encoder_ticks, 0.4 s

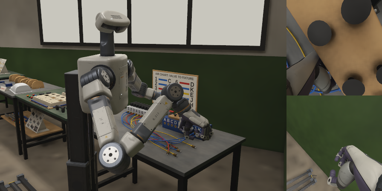R joints 27 38 -14 127 34 -103 32, 499 -258 317, 0 0 -100, 100 0 0, 16, tips 17 25 106, 17 69 108, 6 44 74, -10 41 66, -22 40 60. L joints 3 58 -13 66 74 -60 133, 466 575 33, 69 -36 -63, 56 -29 78, 1, tips 15 -36 105, 19 -58 107, 7 -45 63, -10 -43 56, -22 -42 51. Torso joints 885. Base. Camera 479 -1259 728, -19 96 -22, 98 20 0
2358,2476,1893,3497,2434,871,2415,16,17,25,106,17,69,108,6,44,74,-10,41,66,-22,40,60,2085,2711,1896,2798,2895,1366,3563,1,15,-36,105,19,-58,107,7,-45,63,-10,-43,56,-22,-42,51,885,0,0,2048

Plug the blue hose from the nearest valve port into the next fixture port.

2359,2476,1892,3496,2433,871,2414,16,17,25,106,17,69,108,6,44,75,-10,41,66,-22,40,60,2065,2718,1904,2819,2889,1386,3564,0,22,-59,90,25,-33,88,7,-45,63,-10,-43,55,-21,-42,51,885,0,0,2048
